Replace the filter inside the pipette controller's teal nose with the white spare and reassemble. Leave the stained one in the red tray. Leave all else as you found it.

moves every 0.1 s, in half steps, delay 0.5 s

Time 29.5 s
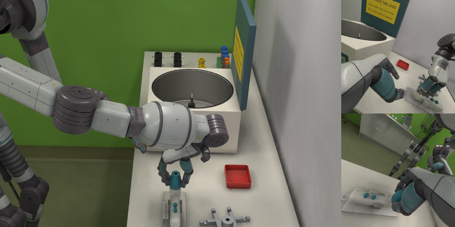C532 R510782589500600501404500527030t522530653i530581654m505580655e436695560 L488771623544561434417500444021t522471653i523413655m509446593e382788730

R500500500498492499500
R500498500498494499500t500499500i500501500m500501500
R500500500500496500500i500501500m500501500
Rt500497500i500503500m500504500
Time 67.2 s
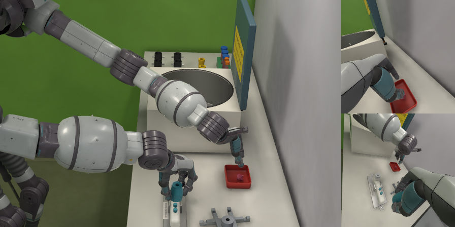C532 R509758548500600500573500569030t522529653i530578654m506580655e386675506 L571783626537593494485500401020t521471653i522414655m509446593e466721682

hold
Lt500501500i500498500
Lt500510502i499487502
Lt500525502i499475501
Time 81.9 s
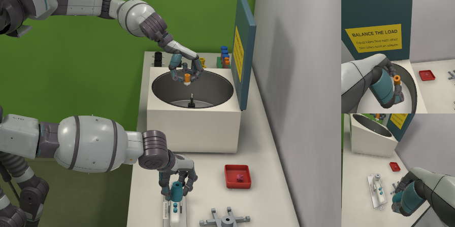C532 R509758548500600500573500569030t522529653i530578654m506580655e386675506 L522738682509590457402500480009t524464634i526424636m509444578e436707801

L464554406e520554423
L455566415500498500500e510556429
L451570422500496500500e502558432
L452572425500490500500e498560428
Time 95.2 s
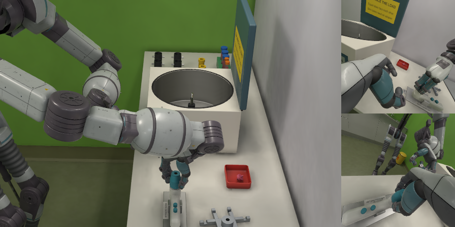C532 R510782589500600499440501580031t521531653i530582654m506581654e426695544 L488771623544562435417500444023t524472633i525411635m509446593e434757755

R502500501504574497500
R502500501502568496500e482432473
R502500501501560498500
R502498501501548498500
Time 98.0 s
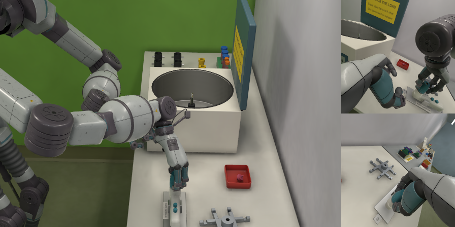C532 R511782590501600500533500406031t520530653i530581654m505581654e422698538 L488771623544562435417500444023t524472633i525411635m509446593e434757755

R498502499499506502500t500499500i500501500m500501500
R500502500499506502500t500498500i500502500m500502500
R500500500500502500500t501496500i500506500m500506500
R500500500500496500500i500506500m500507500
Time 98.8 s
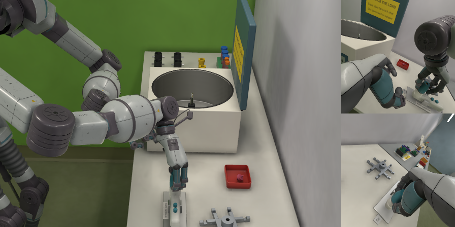C532 R511782589500600500527500404036t520527653i530583654m505583654e422699540 L488771623544562435417500444023t524472633i525411635m509446593e434757755

R496498500503382499500e428458424
R497496501503384499500
R497498501503396499500e453456455
R497500501503410499500
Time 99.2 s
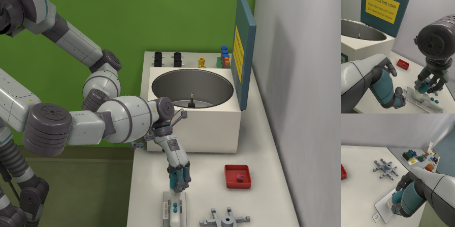C532 R512782590499600499559500420044t521525653i530589654m505590654e416694531 L488771623544562434417500444023t524472633i525411635m509446593e434757755

R498500504504418500500e496442489
R500496500504430500500e512430504
R501496498503446499500
R502496496503456499500
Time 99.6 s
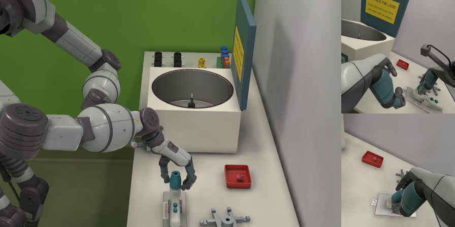C532 R511782590499600498599501488043t521526653i530589654m506590654e405686519 L488771623544562435417500444023t524472633i525411635m509446593e434757755

R501500498503458499500
R501498498503458499500e492534494
R498500499502458501500
R497502496499454502500
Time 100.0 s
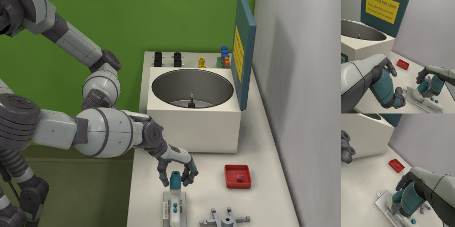C532 R510783591499600499592501540043t521526653i530589654m506590654e406674519 L488771623544562435417500444023t524472633i525411635m509446593e434757755

R501498498500448500500
R500500500500442500500
R497502501502440501500e516550521
R498500499500428500500
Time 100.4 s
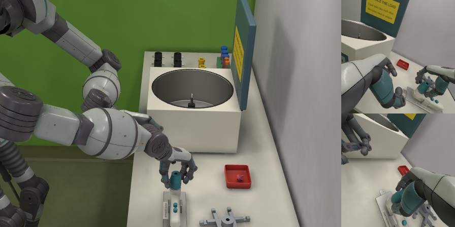C532 R510782590500600500576500564043t521526653i530589654m506590654e405679518 L488771623544562435417500444023t524472633i525411635m509446593e434757755

R499500497500414500500e551534554
R501502498500400500500
R503502499497390501500e586514596
R502504501497384501500
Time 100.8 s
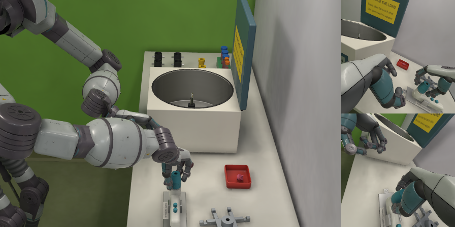C532 R510782590500600500548500588043t521526653i530589654m506590654e406690520 L488771623544562435417500444023t524472633i525411635m509446593e434757755

R503500499496382500500e594492618
R501500498495380502500
R501498498493380501500e573480610
R501500498495400502500t500503500i500499500m500497500
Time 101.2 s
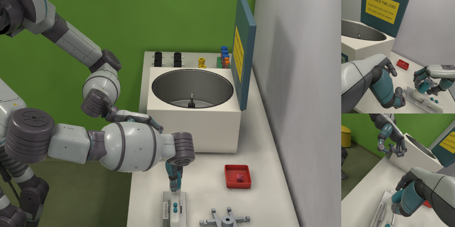C532 R510782589501600501489499599043t521526653i530589654m506590654e418697534 L488771623544562435417500444023t524472633i525411635m509446593e434757755

R504498497495438502500t500505500i500497500m500495500
R502500496494472499500t499500500
R502500496494488499500t500499500i500497501m500495500
R501500498496492500500i500497501m500495500
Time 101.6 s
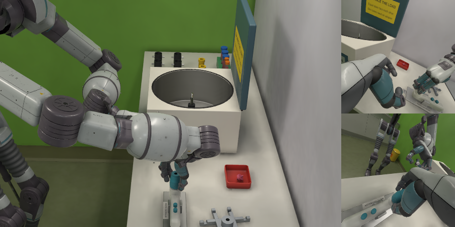C532 R510782589501600502420499559043t521526653i530589654m506590654e433696555 L488771623544562435417500444023t524472633i525411635m509446593e434757755

R501498498497494501500i500496500m500495500
R502498501498496499500i500494500m500495500
R503500499498500499500i500494500m500495500
R501500498500524500500i500495500m499500500e495498488
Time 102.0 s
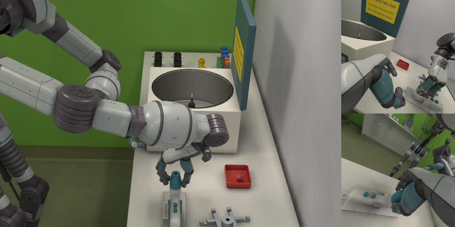C532 R510783589500600501403500524038t522527653i530587654m506585654e437694561 L488771623544562435417500444023t524472633i525411635m509446593e434757755

R500502500500566500500t500506499i500497499m500498499
R501502498500602500500t501513498i499493498m500496498e457512425
R499502497500618500500t501519496i499489496m500494497
R498500499503622499500m500494498e422508386
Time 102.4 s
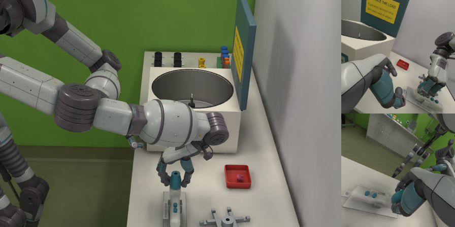C532 R510782589500600500402500520035t521526653i530582655m506581655e437694562 L488771623544562435417500444023t524472633i525411635m509446593e434757755

R500500500503622499500t501517496i500487496m500492497
R500498500503620499500m501493498e407494390
R500498500503614499500m501492498
R501498498504604497500e421474416
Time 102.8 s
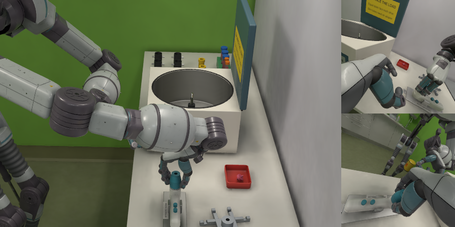C532 R510782589500600499423501564031t522529653i530581655m506580655e430696550 L488771623544562435417500444023t524472633i525411635m509446593e434757755

R500498500504588497500e441458438
R501498498502574496500
R501500498501568498500e478438472
R501498498501562498500
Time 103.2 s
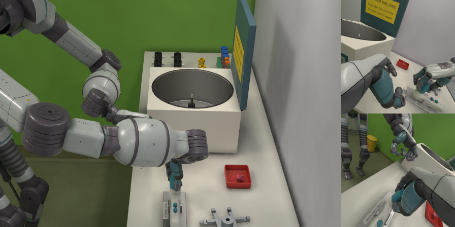C532 R510783590499600498494502600030t521530653i530580654m506580654e414695529 L488771623544562435417500444023t524472633i525411635m509446593e434757755

R500498500501552498500
R500498500501544498500
R500498500501540498500
R500500500500538500500e510456507
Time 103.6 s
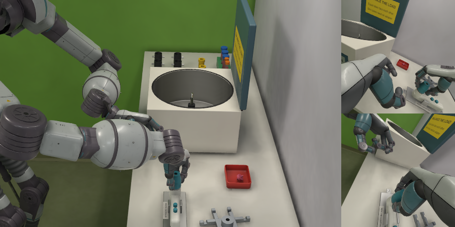C532 R510783590499600499551501586030t521530653i531580654m506580655e406685520 L488771623544562435417500444023t524472633i525411635m509446593e434757755

R500500500500538500500e497490496
R500500500500542500500e483534485
R498500499500554500500t503518496i499489497e469574478
R500500500500562500500e466598483
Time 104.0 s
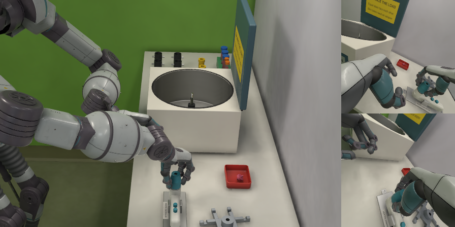C532 R510783590500600500575500566030t521530653i531580654m506580655e407676519 L488771623544562435417500444023t524472633i525411635m509446593e434757755

R501500498500568500500
R500500500498576499500
R500500500498588499500
R502500501498600499500e541544543
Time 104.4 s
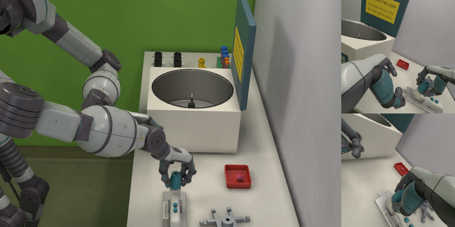C532 R510783590499600500592501539030t521530653i531580654m506580655e405677518 L488771623544562435417500444023t524472633i525411635m509446593e434757755

R501500498498610499500
R500500500497616501500e572538576
R500502500498620504500e578530585
R500500500496604503500e569518581
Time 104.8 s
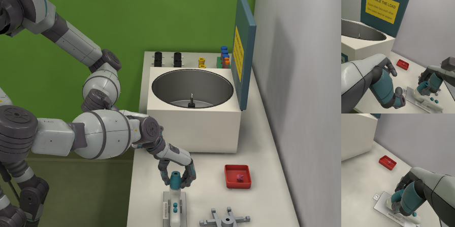C532 R511783590500600500600500491030t522530653i530580655m506579655e404691519 L488771623544562435417500444023t524472633i525411635m509446593e434757755

R501500503496560503500
hold
hold
R500500500499500502500
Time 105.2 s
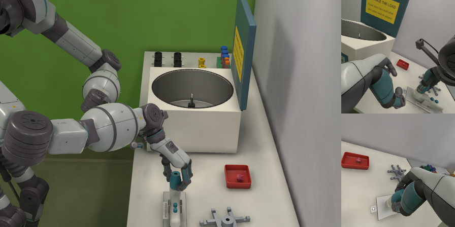C532 R511783590501600501565501424030t522530653i530580655m506579655e416699532 L488771623544562435417500444023t524472633i525411635m509446593e434757755

Rt502515497i499490497m500494497
R499500502499502502500t501506499i500496499m500497499
R499500502499506502500t500499500i500501500m500501500
R500500500502508501500
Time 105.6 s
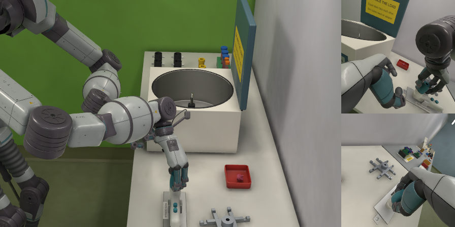C532 R511783589501600500533500406030t521530653i530580655m506580655e420700538 L488771623544562435417500444023t524472633i525411635m509446593e434757755

R500502500502508501500i500501500m500501500
Rt500499500i500501500m500501500
R499502502499504502500t501498500i500502500m500502500
Rt501494500i500508500m500507500
